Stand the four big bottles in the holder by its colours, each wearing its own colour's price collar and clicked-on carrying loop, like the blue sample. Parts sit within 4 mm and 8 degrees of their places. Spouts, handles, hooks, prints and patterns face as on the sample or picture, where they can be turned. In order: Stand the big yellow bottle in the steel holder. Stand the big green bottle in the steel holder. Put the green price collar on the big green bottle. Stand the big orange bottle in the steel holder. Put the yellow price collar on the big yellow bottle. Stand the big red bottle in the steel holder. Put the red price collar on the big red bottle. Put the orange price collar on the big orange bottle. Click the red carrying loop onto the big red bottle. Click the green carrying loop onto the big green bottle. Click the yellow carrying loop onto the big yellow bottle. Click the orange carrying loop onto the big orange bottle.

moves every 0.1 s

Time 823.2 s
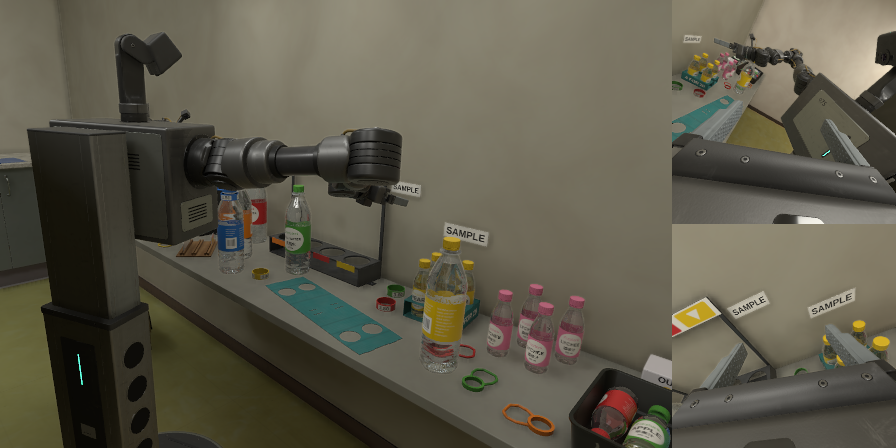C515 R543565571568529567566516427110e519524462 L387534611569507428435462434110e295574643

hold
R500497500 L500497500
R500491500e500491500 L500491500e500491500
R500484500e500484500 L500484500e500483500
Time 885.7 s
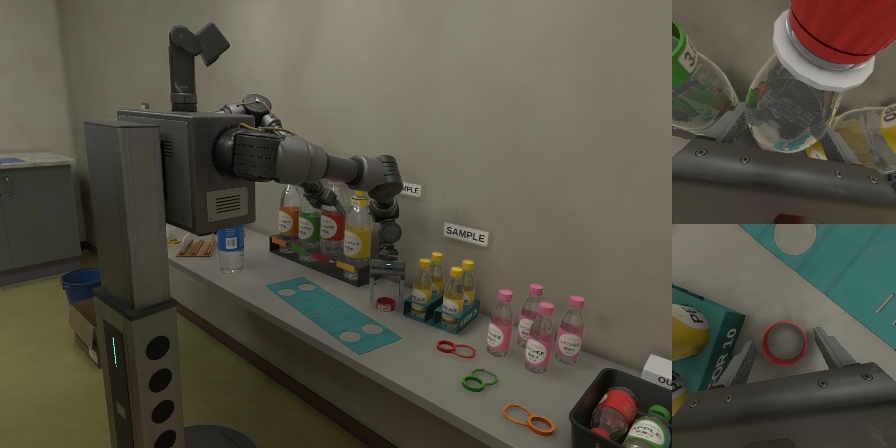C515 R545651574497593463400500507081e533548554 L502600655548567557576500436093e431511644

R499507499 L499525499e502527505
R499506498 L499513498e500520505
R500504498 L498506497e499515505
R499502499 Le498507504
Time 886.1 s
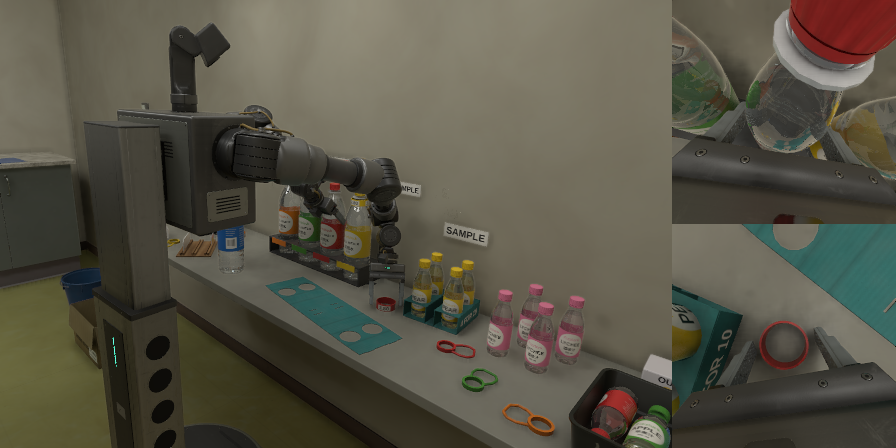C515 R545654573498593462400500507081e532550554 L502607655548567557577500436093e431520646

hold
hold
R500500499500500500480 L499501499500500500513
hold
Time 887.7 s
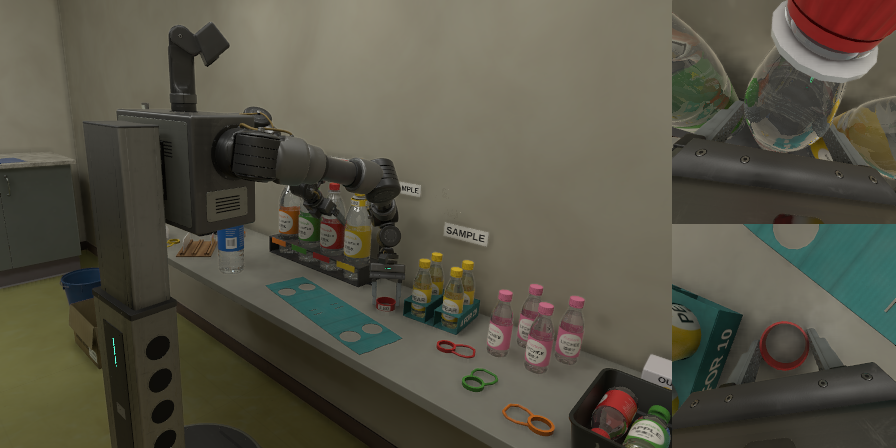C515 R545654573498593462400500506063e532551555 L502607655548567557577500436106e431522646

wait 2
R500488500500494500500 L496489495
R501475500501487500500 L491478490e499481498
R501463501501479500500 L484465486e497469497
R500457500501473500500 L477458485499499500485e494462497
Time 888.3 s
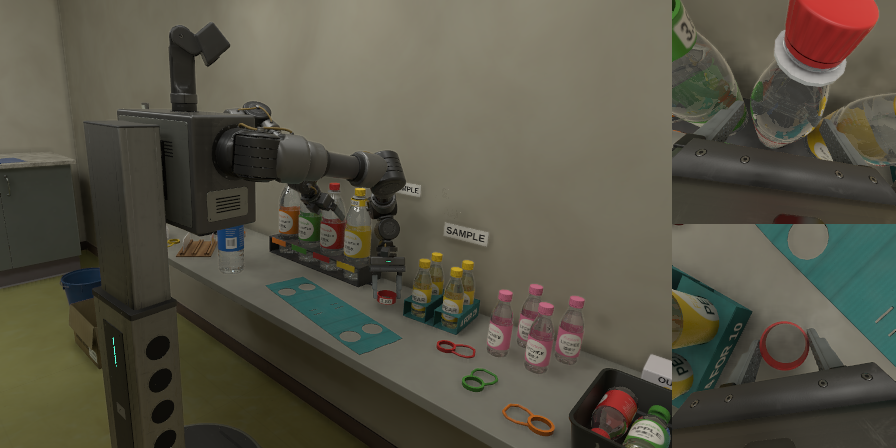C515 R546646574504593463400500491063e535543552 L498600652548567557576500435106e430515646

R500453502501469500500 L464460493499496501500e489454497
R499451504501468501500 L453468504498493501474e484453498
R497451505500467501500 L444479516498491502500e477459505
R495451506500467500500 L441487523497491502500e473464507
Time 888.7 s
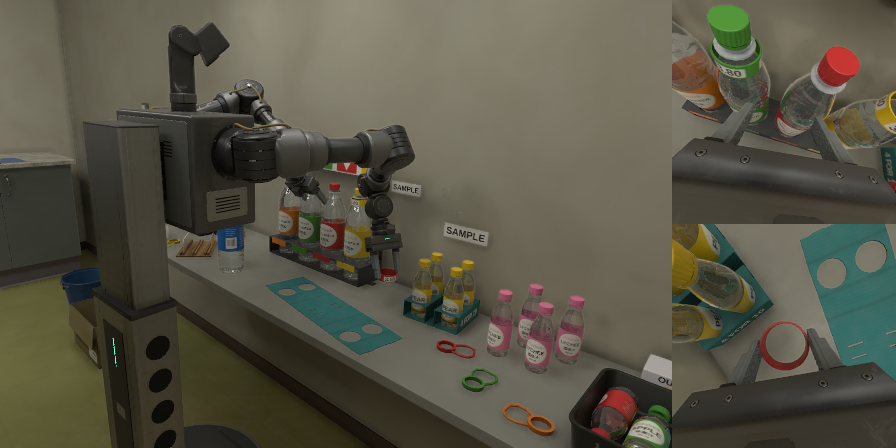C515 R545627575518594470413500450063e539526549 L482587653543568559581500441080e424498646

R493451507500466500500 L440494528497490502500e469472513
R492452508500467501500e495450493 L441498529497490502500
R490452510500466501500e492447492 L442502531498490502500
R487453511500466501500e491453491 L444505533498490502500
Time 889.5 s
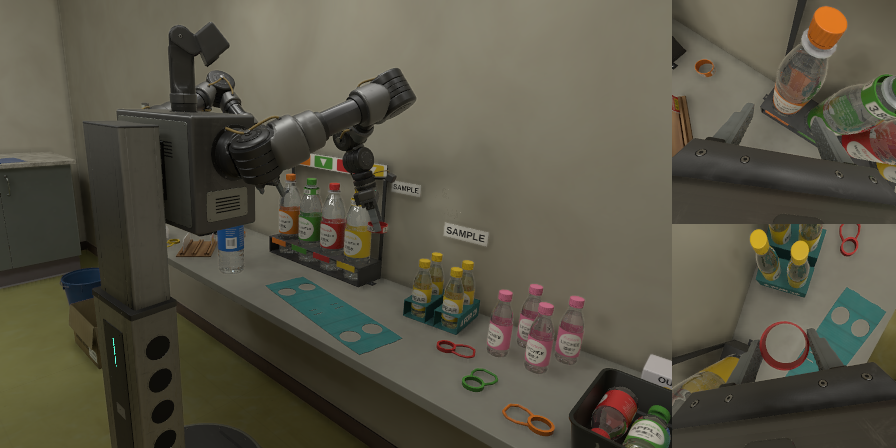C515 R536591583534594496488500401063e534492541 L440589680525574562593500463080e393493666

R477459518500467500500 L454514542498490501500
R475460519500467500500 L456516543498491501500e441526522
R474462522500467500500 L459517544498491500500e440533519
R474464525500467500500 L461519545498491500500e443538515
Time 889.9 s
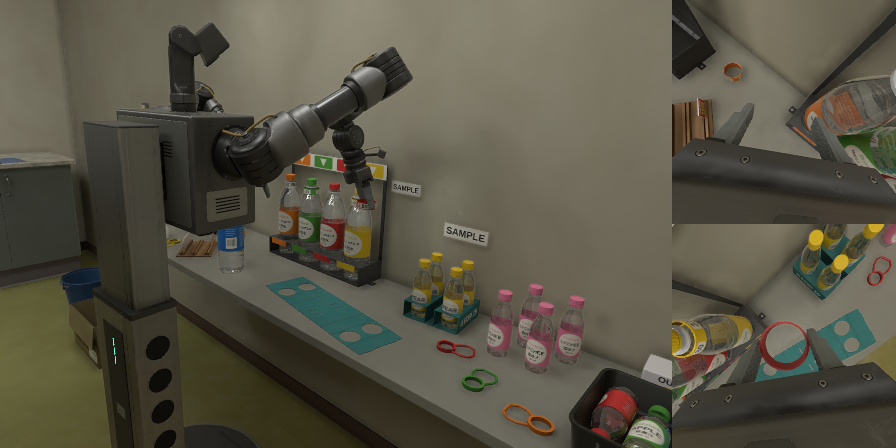C515 R527575591532594512533500406063e530481536 L423595698516576563597500475080e370503676

R473468529500466500500 L464520547498491500500e448538510
R474470533500466500500 L465522548499491500500e453539506
R475475537500466500500e494496505 L467524548499491500500e464534503
R477479540500467500500 L469526548499491500500
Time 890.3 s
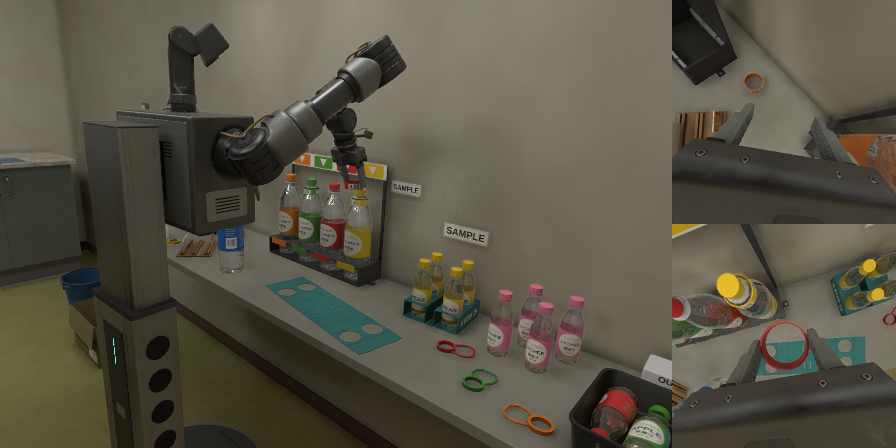C515 R517563604524594525572500431063e526476536 L409604717508578563599500488080e352518680

R479486543501467500500 L471528547499491500500
R481492546501466500500 L473531545499491500500
R483497547501466500500 L475535542499491500500e499529501
R484501548501466500500 L477540539499491499500
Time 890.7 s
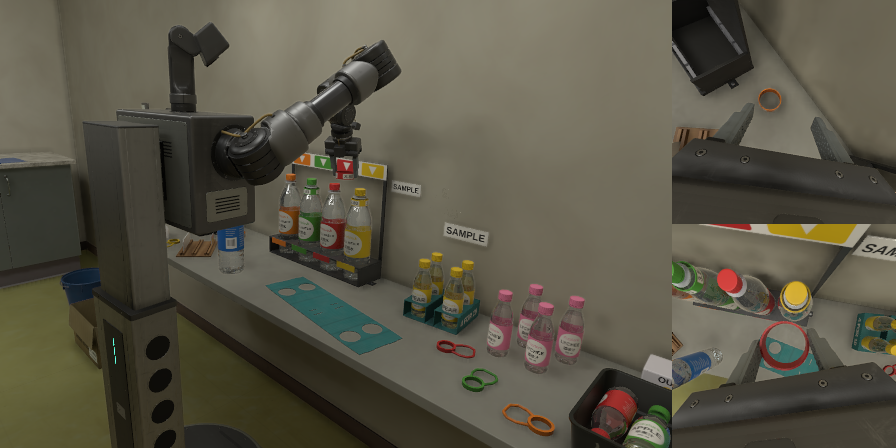C515 R510559622510594533595500470063e523478543 L399616736499579561600501501080e348527680

R485504548501466500500 L480547533499492499500
R485507548502466500500e486513530 L485550527499493499500
R486509547502466500500 L492548517
R487510546502467500500 L498541508500498500500
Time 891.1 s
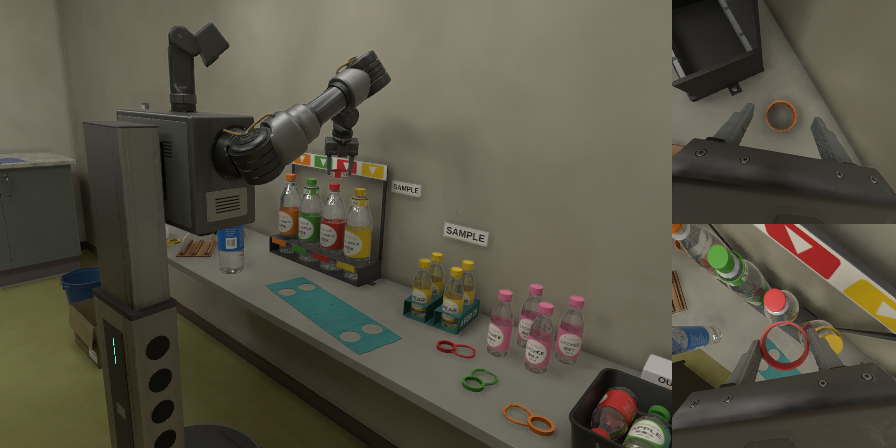C515 R504561642494593535599500516063e518483556 L391635748494580560599500511080e354540680

R489511540501471500500 L501530502
R490512533501477501500 L502519500
R493512521501484501500 L502509499
R497512511501491500500
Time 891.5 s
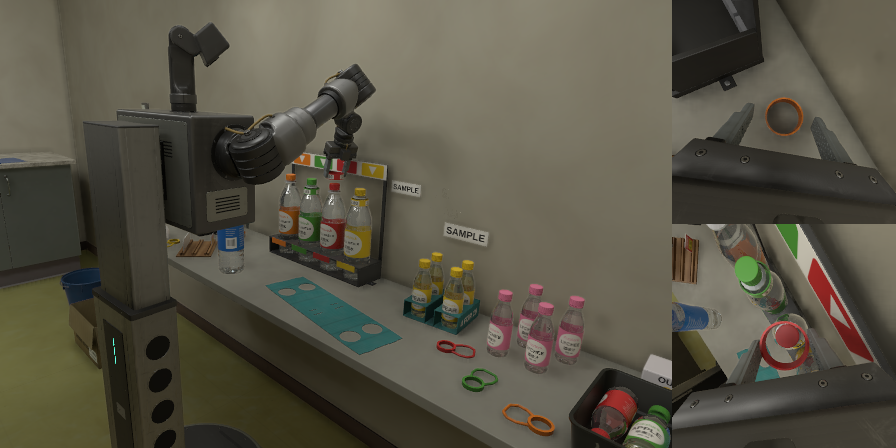C515 R501566656482593532588501547063e510491568 L391644748493580560599500511080e358547679

R500507504
R500503500501499500500
hold
hold
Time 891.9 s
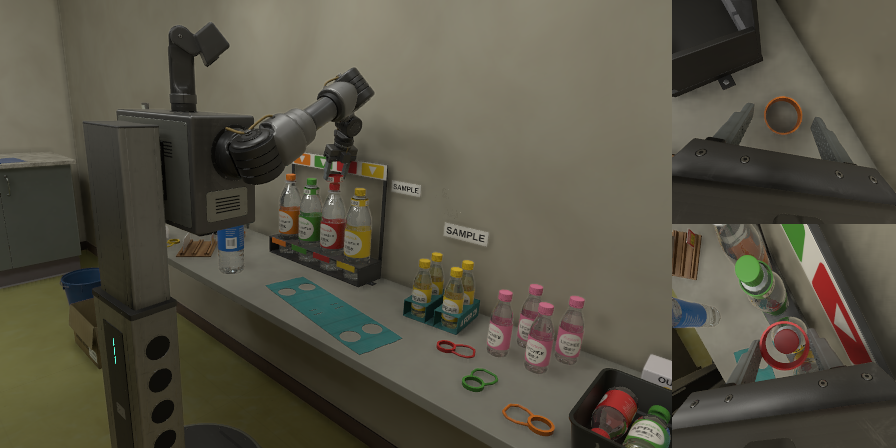C515 R501568657481593532586500550063e510492569 L392644748493580560599500511080e358547679

hold
R501510501 L500506502
R501522501 L500513504
R501535501 L501517505
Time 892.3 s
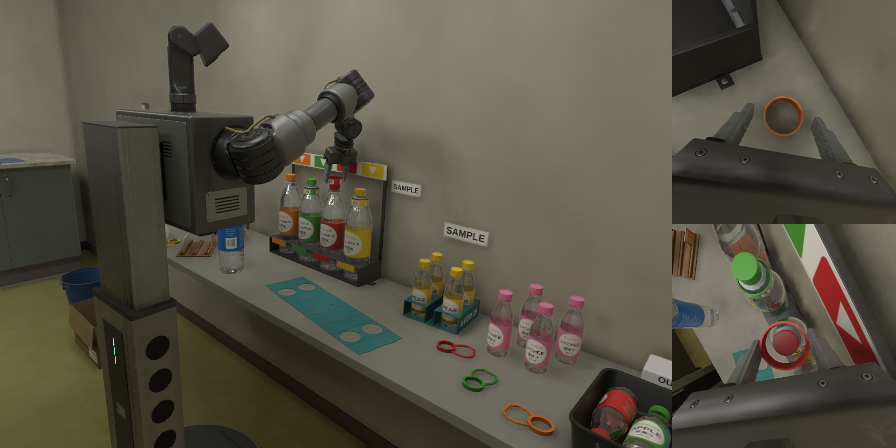C515 R501571657481593533586500550063e511494570 L392646749493580560599500511080e359549679

R501539500 L501516505
R501531500 L501513503
R500519499 L500509501
R499508499 L500507500
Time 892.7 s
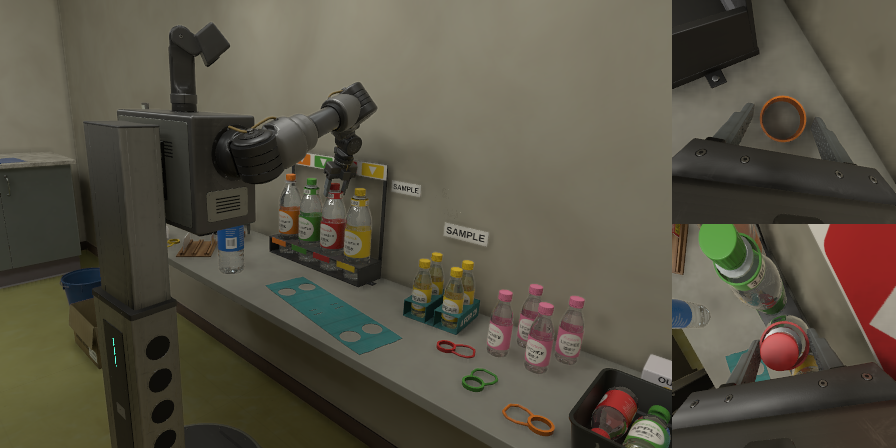C515 R501583657481593532586501550063e513502572 L392651750493580560599500511080e362553678

L500506501
L500504501500500499500
hold
hold
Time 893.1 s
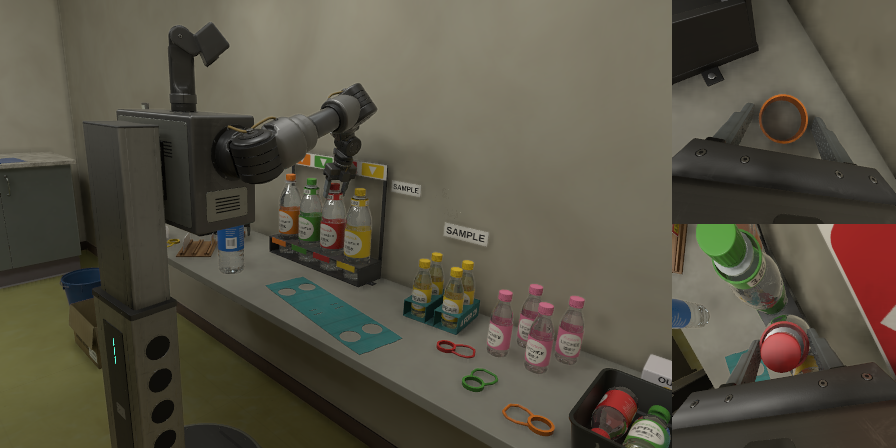C515 R501584657481593532586500550063e513502572 L392653751494580560599500511080e363555677

R501500500500500500518 L500500500500500500480
hold
hold
hold
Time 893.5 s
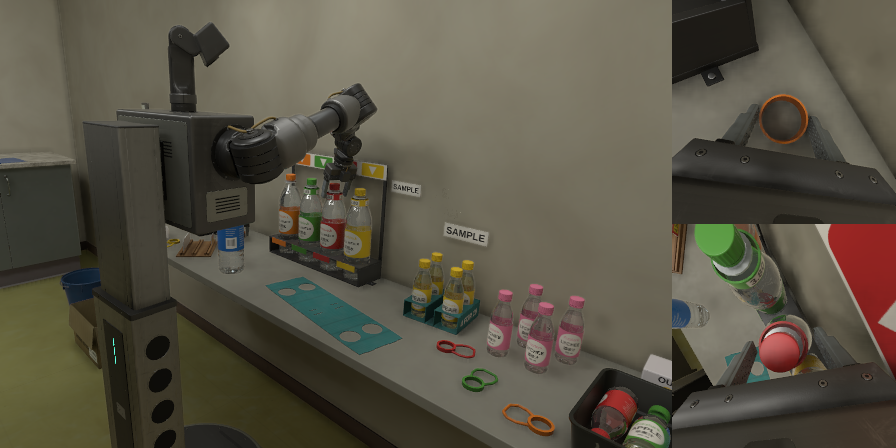C515 R501584657481593532586500550081e513502572 L392653751494580560599500511063e363555677

hold
hold
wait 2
R500487500500501499500 L501487500500505500500
R501473498500503499500 L502473499500510500500
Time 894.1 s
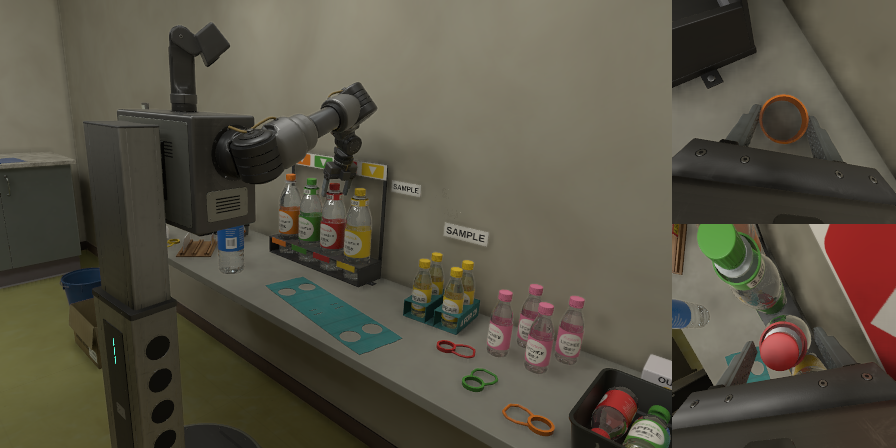C515 R502582657482593532587500549081e513501572 L393651751496580560600500507063e362554678

R505458489499509499500 L503456499500517500500
R511454477498516499488 L505446497500523500500
R521461461497522499500 L508438495500528500500
R528476448496526499500 L512436491500530500500e450465493
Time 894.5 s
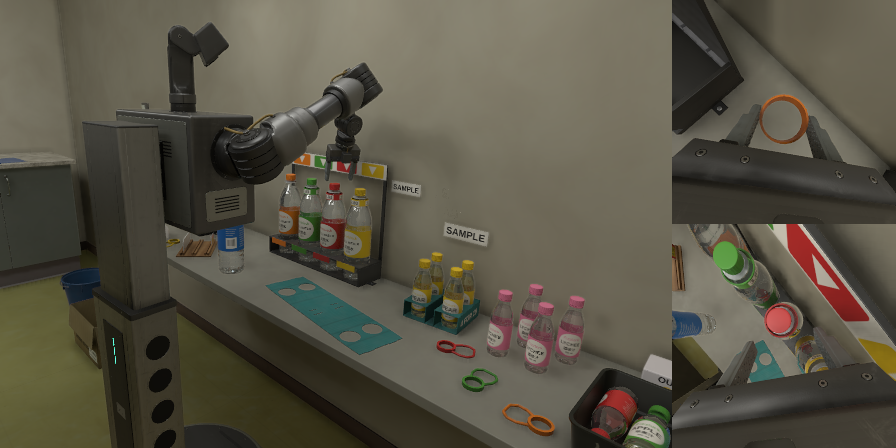C515 R506566646490594533596500528072e516489563 L395630749515580558597500475063e346538680

R534489440495528499500 L516436488500530500500e455472490
R535497437495528499500e528484455 L520436486500530500500
R534503436495528500500e526489455 L523439482500531500500
R533506437494528501500 L527442478499530500500
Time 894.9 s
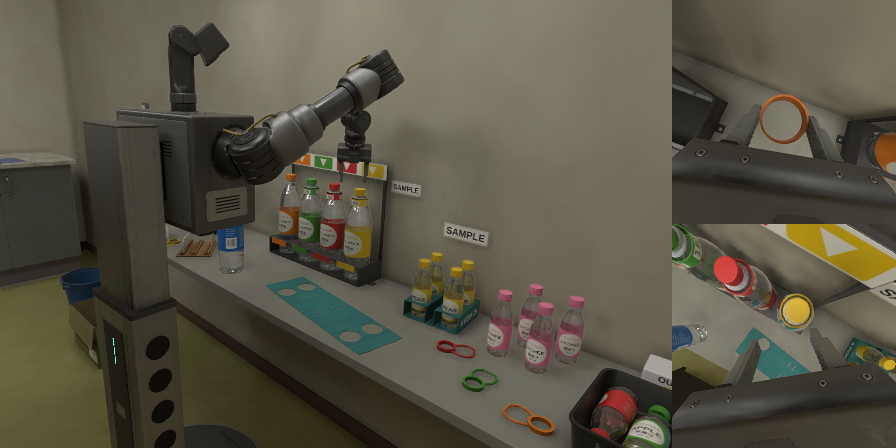C515 R518565622503596529600500490069e526483544 L402605743537580548579500439063e331527677

R534511437494528501500 L532446473499530500500
R535514438494528501500 L537450469499530500500
R535518439494528502500 L540455466500530500500
R534520441494528502500e519508464 L543459465500530500500
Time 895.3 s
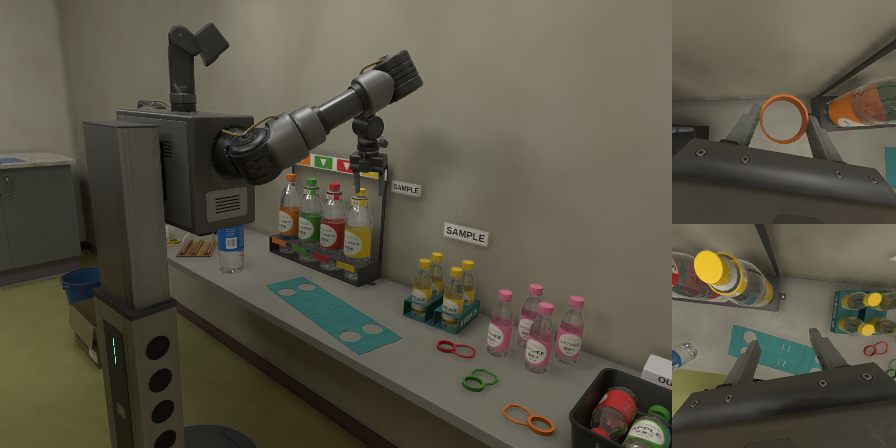C515 R531570597510598519588501453069e535484528 L416586730552580529548500412063e329518675

R534523442494528503500e518511464 L546461465500531500500
R534525443494528504500e517514464 L548464465499531500500
R534528444494528504500 L550468465499530500500
R535530445495528505500 L553472465499530500500e540479505
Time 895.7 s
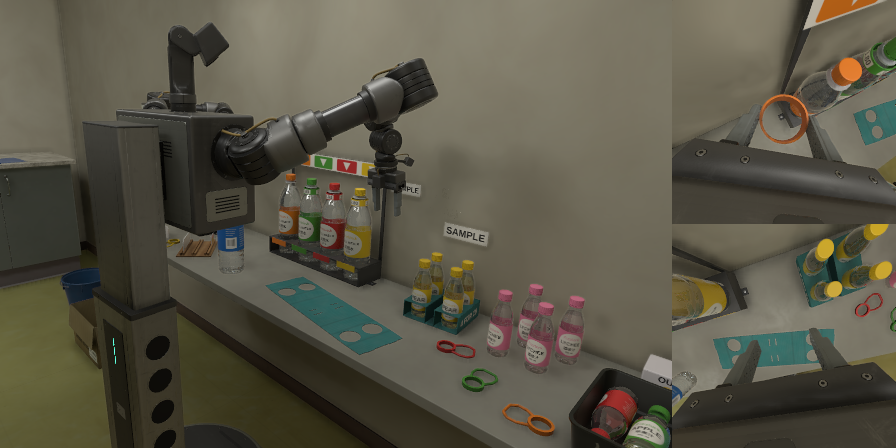C515 R543580574510599508565500424069e542490513 L434573715560580505509500400063e339510676

R534532446495528505500 L554476464500530500500e547479504
R533532448496527506500 L553479465500529500500e551481502
R532534449496527506500 L547486470500525499500e548487501
R532535452497527506500e511533464 L538493477500520499500
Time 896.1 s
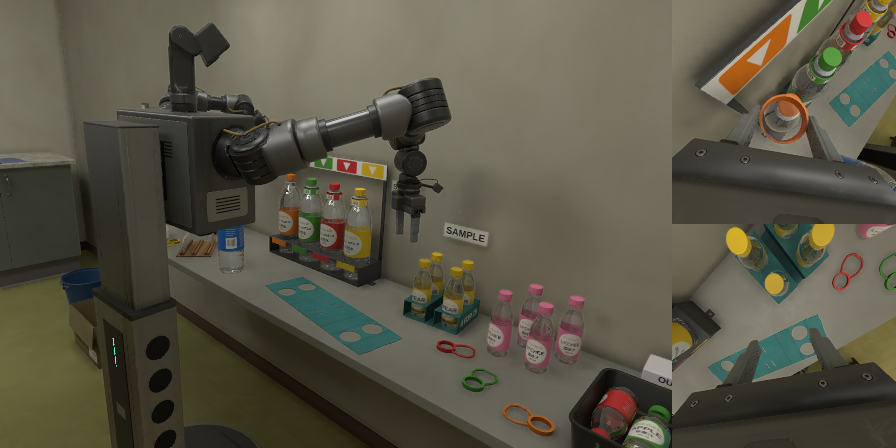C515 R555594553502600501532500405069e547500498 L454565702558580483472500404063e358503677

R532537452497528506500e509536464 L524502484499513499500
R532538453498528507500 L513507491499508500500
R531539455499528507500e504537468
R529541457500528507500
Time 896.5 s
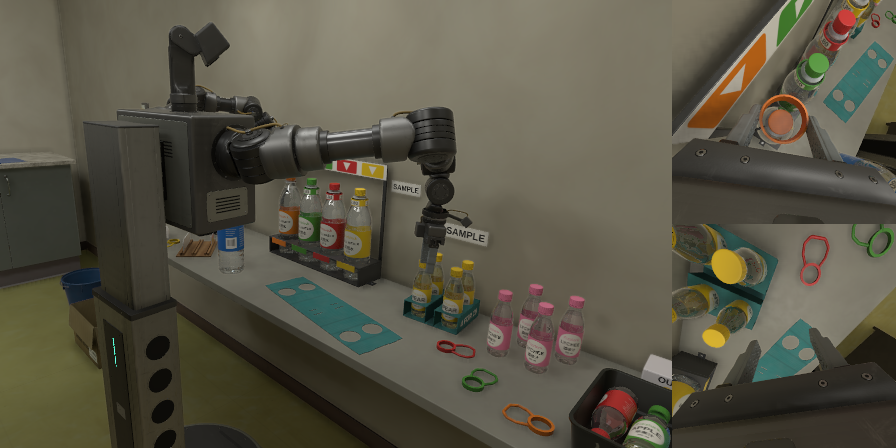C515 R567609535492600500494500400069e549514484 L458567698555580477462499407063e366503676

R527544459501528507500e500537476
R526548462502528508500e500536481 L500500499
R524552467502527508500e501537490 L500500500
R520554472503526507500e501533496
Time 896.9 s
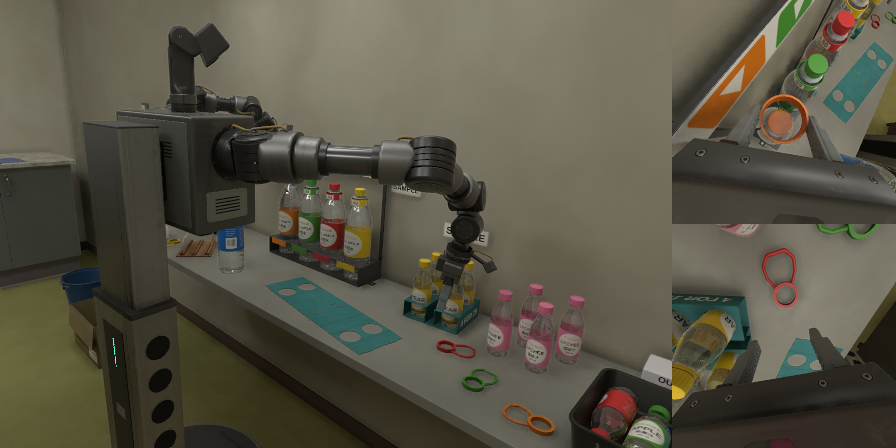C515 R576629520482598508457499410069e549528477 L458567698556580477462499407063e366503676

R513551481502521505500e498531501
R507543490502515503500
R502531498502508501500
R500520500501504500500
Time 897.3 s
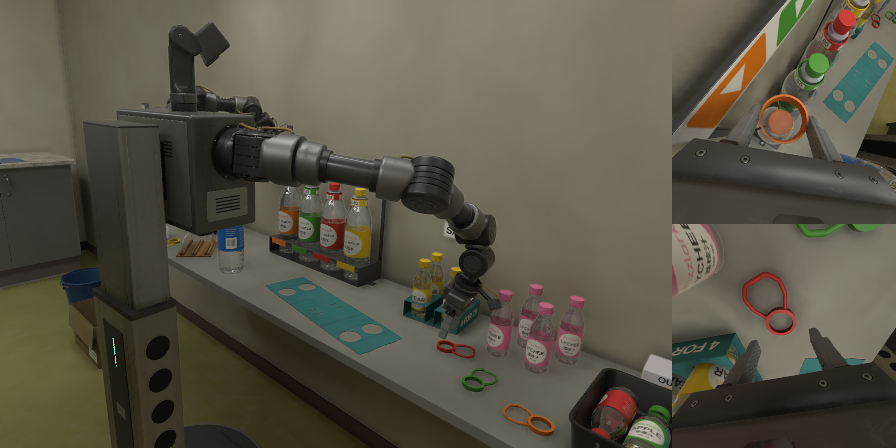C515 R579644515480597514441500419069e549539479 L459567698556580477462499407063e366503676

R500510501
hold
R500500500500500500500
hold
hold
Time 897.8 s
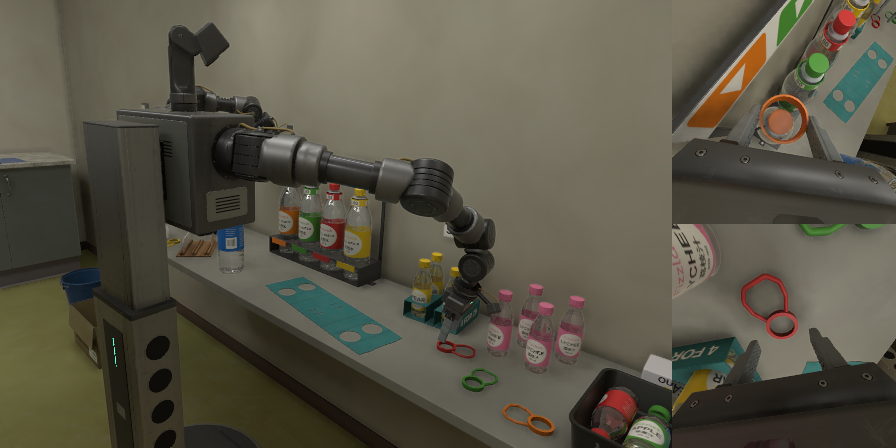C515 R579646515480597514440500420069e549541480 L458567698556580477462499407063e366503676

R499506501 L499510500
R499511501 L499522501501500500500
R498515502 L498535501
R499514503501500500500 L499539501
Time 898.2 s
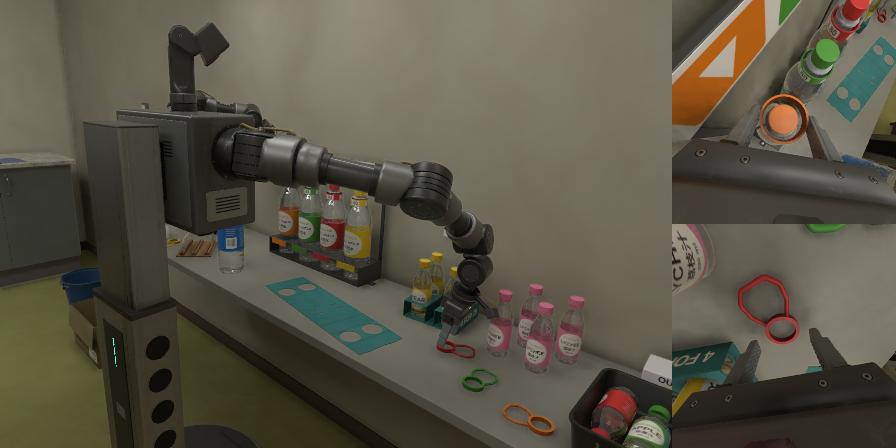C515 R579650516480597514440500420069e549543481 L458577698556580477462500407063e366507677

R499512502 L499531501
R500508500 L500519500
R500506499 L500508500
R499506500
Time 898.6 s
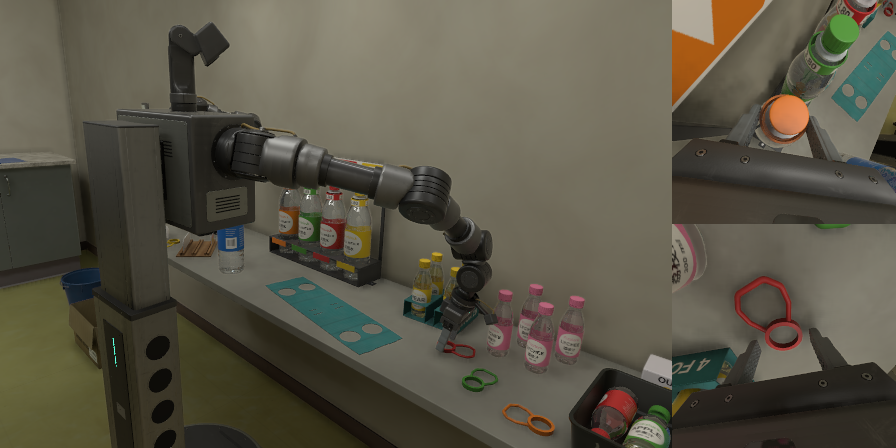C515 R578654516480597515440500420069e549546482 L458584699556580477462500407063e366512679

hold
hold
hold
R500500500500500500470 L500500500500500500518
hold
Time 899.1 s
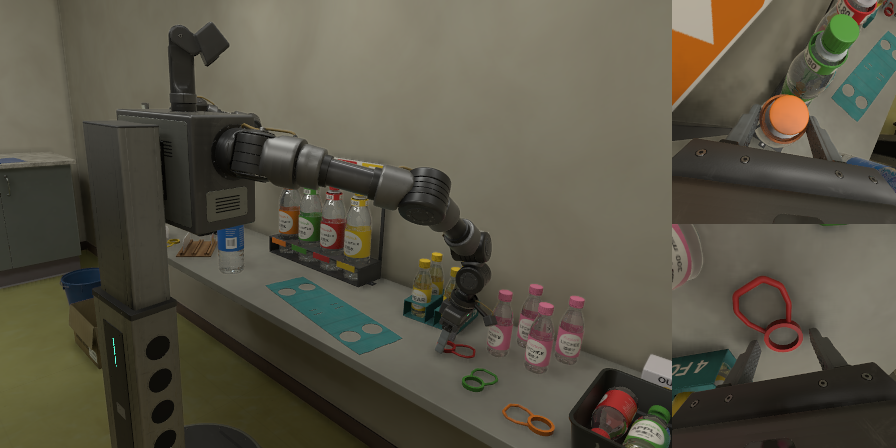C515 R578655516480597515440500420063e549546483 L458584699556580477462500407063e366512679

hold
hold
hold
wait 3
R500488500 L499489500
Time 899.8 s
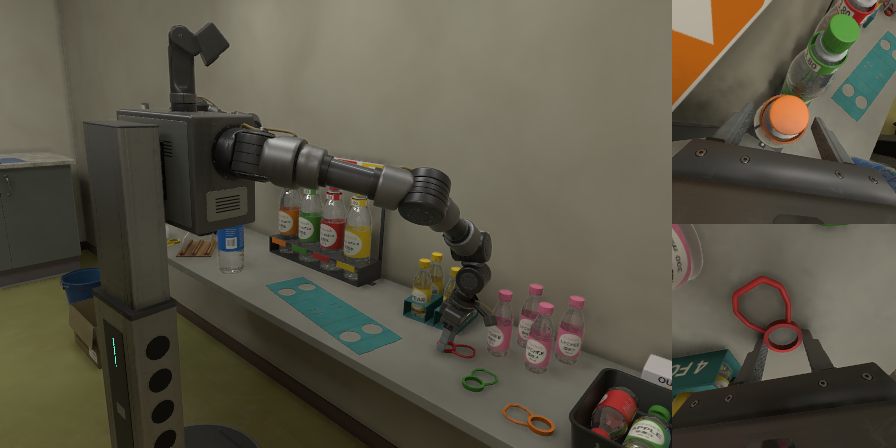C515 R578655516480597515440500420049e549546483 L458584699556580477462500407081e366512679

R499475501 L497479501500499500500
R498460503 L486473504500497500500
R495452506 L471477509500494500500
R491447512 L458486514500489499500
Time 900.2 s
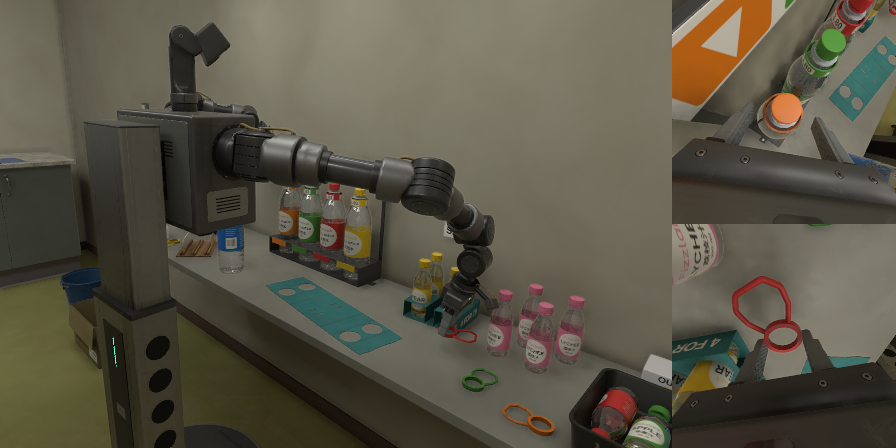C515 R578641518481597515440501420049e548539477 L453575700556580480466500406081e360508678

R487445518 L451497519500484499500
R484446524499501500500e498475494 L449512520499482499500
R482449527499503500500e501476497 L453523519500482500500
R480453531498508499500 L457533517500482501500
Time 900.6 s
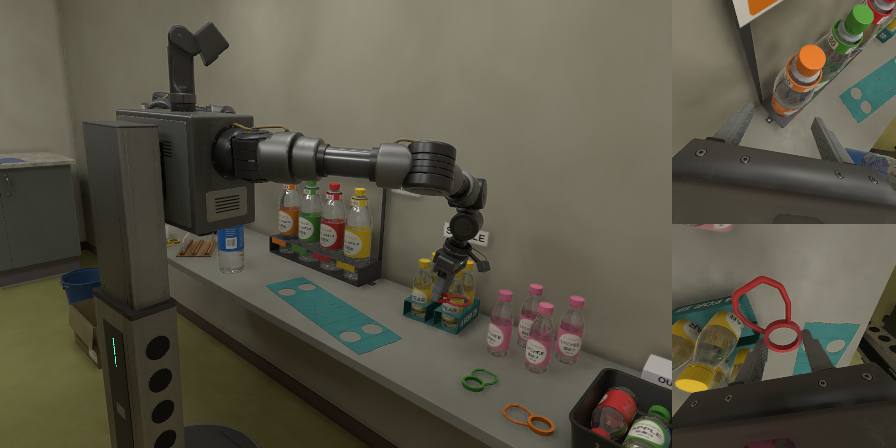C515 R572620526482597515439500421049e548529474 L434578708560579493488500401081e341511677

R479456534498514498500 L461537516500481501500
R478460536497518498500 L462542515500481501500
R477463537497519498500e502481516 L464543514500481501500
R476466538497520498500e502477521 L466545514500482502500e480519495
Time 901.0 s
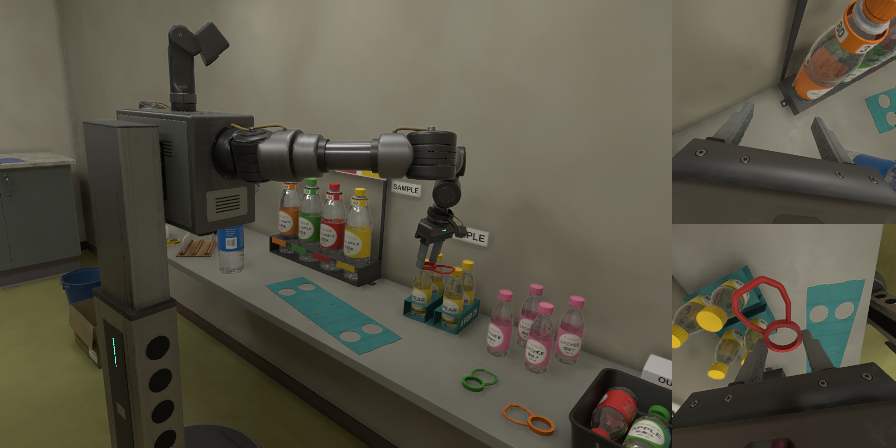C515 R564604540488598515423500436049e548523477 L420594715559580509514500401081e329520675

R475467539497520498500e501471526 L469546513499482502500e486518497
R474468540498520499500e500469532 L472548512499482502500e492518498
R473470541498521499500e498467536 L473551510499481503500
R473472542498521499500e497472539 L477552509499481503500
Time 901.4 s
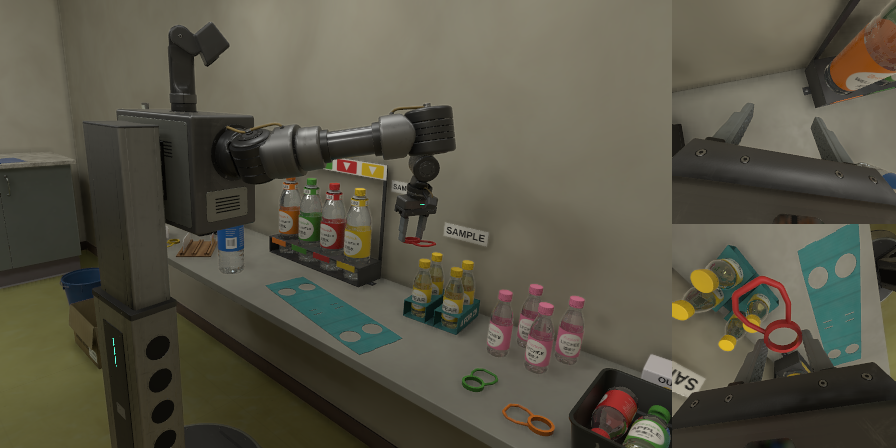C515 R555591556494599514409500459049e549511488 L408613721553582522538500408081e325528675

R473472543498521499500e494470543 L481552507499481503500
R473473544498521500500e491471545 L487547505499484503500
R473474544499521500500e489474545 L493538503499488502500
R472475545500521501500e486476545 L496527502499493501500
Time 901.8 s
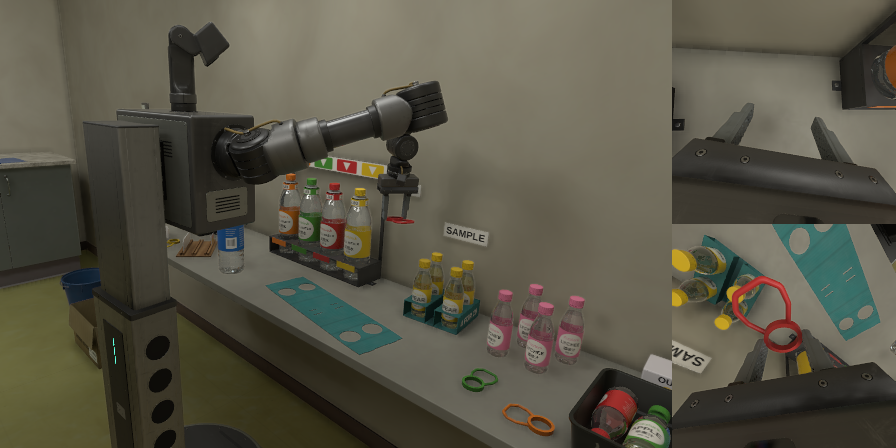C515 R545580574499599512401501487049e546500506 L403632723544584531558500418081e329536676

R472477545500521501500e482474546 L499517500
R471478546500521500500e479477547 L499508500500499500500
R471479547500521500500e478482547
R471481548501520500500e476486547
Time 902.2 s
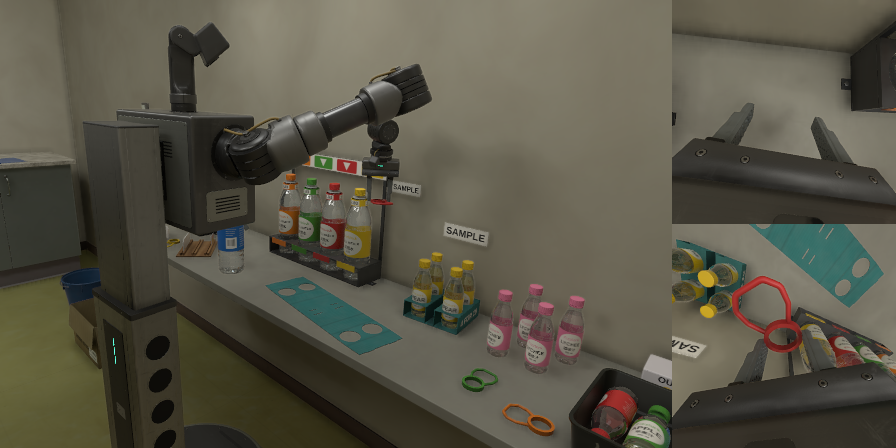C515 R535572593502599511401500515049e539491525 L402636723543585532560500420081e330538676

R472482548501520500500e471482546
R473485548502521499500e468484545
R472485549502521499500e466489545
R472487549503520499500e466496545
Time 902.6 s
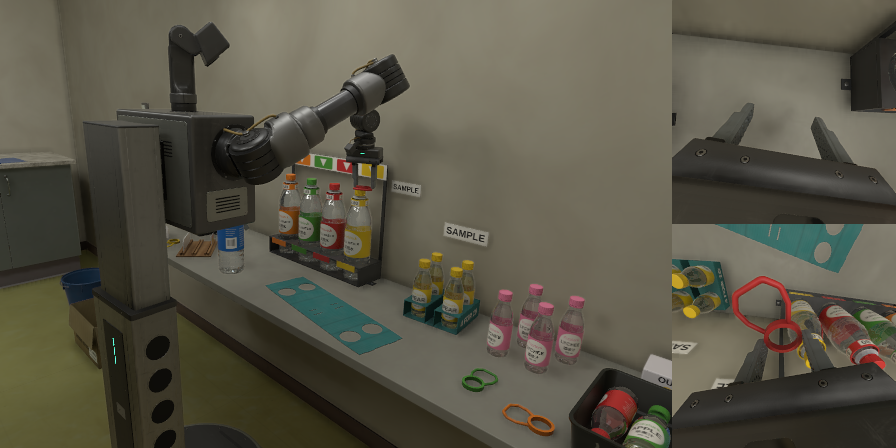C515 R525565613506599512410500543049e528485544 L402636723543585532560500420081e330538676

R472489549503520499500e463499545
R472491550503521498500e459501545
R473492550503520498500e454504545
R473493549503520497500
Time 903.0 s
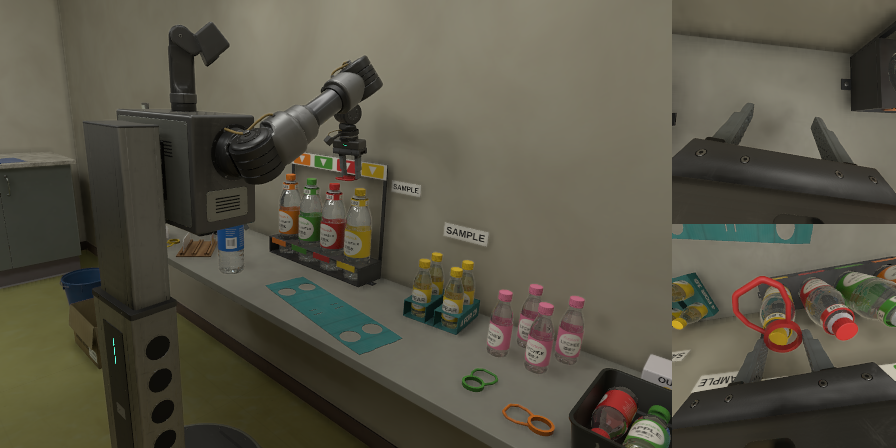C515 R514561633512599513425500566049e512485563 L402636723543585532560500420081e330538676

R473494548504519497500
R476496544503517497500
R480500538503514497500
R485504528502510497500
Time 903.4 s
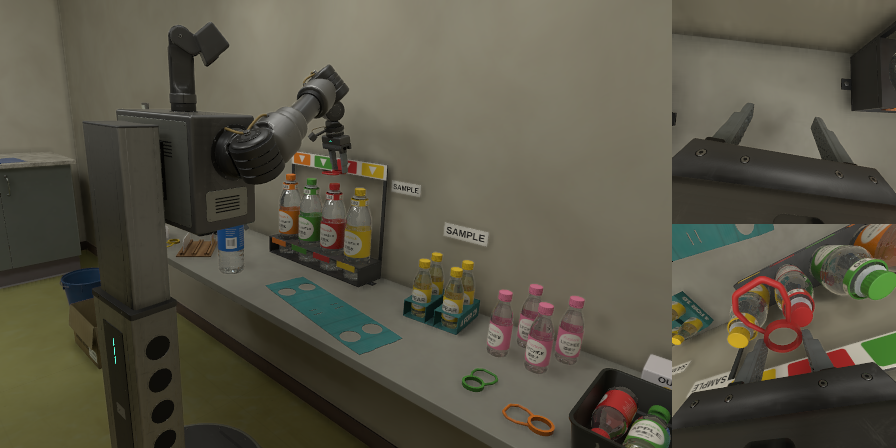C515 R505560651518598512443500582049e490491580 L402636723543585532560500420081e330538676

R490507518502507498500
R496508510
R499506504501502500500
R500504501
